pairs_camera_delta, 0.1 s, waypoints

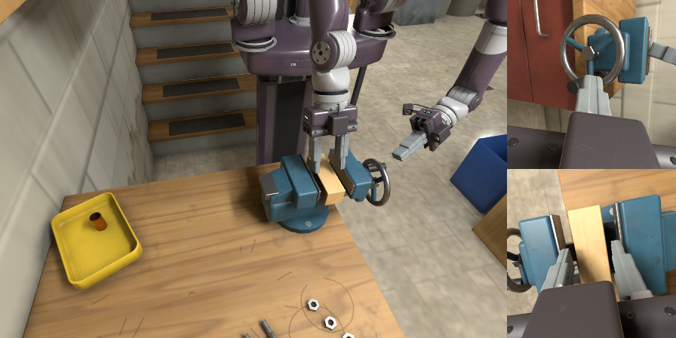R 157 -11 616, 7 90 43, -98 15 -16, 45. L 364 -36 719, -76 65 -8, -51 -66 -55, 0. Camera 581, 0 -70 -71

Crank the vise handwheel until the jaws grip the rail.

R: position x=-21 y=-33 z=-17 rotation rx=-0.3 ry=+0.4 rz=-0.3 | L: position x=-1 y=+0 z=+0
